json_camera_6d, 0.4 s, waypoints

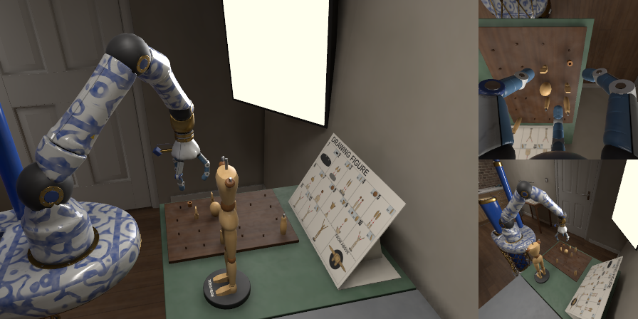R -170 64 1279, 2 87 48, 31 -47 83, 85, tips 0 -51 146, 43 25 146, -44 26 146. Base. Camera 828, -2 -87 -49
{"arm": {"position": [-0.170, 0.064, 1.279], "rotation": [-0.952, -0.128, 0.278, 0.305, -0.467, 0.830], "gripper": 0.085, "thumb": [0.000, -0.051, 0.146], "index": [0.043, 0.025, 0.146], "middle": [-0.044, 0.026, 0.146]}, "base": [0.000, 0.000, 0.000]}

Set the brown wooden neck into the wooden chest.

{"arm": {"position": [-0.178, 0.116, 1.342], "rotation": [-0.954, -0.129, 0.271, 0.299, -0.473, 0.828], "gripper": 0.086, "thumb": [0.000, -0.050, 0.146], "index": [0.044, 0.025, 0.146], "middle": [-0.044, 0.025, 0.146]}, "base": [0.000, 0.000, 0.000]}
